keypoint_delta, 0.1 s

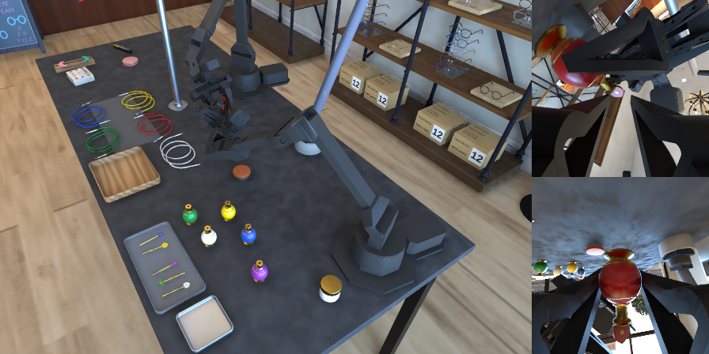R -126 677 1056, 57 54 -61, 76 -6 65, 36. L -128 629 1047, 7 -29 96, -70 -69 -16, 23. Camera 1590, 0 68 74, 100 0 0

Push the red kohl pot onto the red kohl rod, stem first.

R500500500508499507492501493 L500500500495496499503504501
